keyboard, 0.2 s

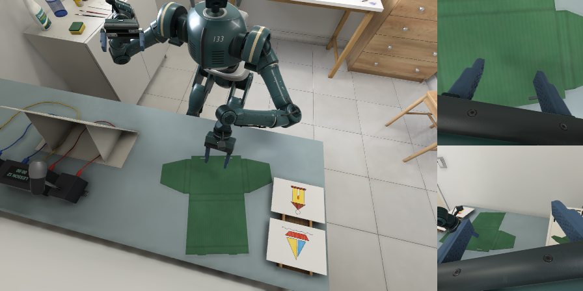R -318 415 624, 23 7 -97, -97 -12 -23, 110. L 3 724 337, -16 87 -47, -95 -1 30, 70. Base. Camera 790, 2 87 50, 100 -2 0

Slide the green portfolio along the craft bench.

L> d1 f31
